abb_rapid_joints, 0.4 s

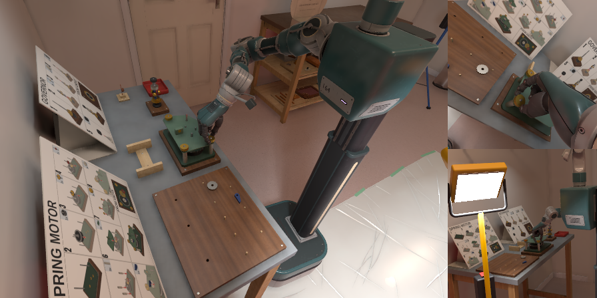R joints 32 58 -51 135 31 -77 55, 430 -137 93, -1 0 -100, 99 17 -1, 4, tips 2 33 124, 28 59 126, 7 45 70, -10 43 61, -22 41 55. Torso joints 769. Base. Camera 659 470 671, -30 -65 -70, -93 36 7
MoveAbsJ [32.4,58.0,-51.2,134.6,31.3,-77.5,55.3], vmax, fine, tool0;
g_MoveTo 3.6;
Set_thumb [1.7,33.3,124.2];
Set_index [28.0,58.8,125.7];
Set_middle [6.9,45.0,70.0];
Set_ring [-10.0,42.5,60.9];
Set_little [-21.8,40.9,55.3];
Set_torso [769.3];
Set_base [0.0,0.0,0.0];

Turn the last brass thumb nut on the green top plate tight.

MoveAbsJ [32.4,57.9,-51.2,134.6,31.2,-77.7,55.4], vmax, fine, tool0;
g_MoveTo 12.4;
Set_thumb [3.7,26.0,123.8];
Set_index [27.0,65.7,125.2];
Set_middle [6.9,44.9,70.0];
Set_little [-21.2,40.9,54.6];
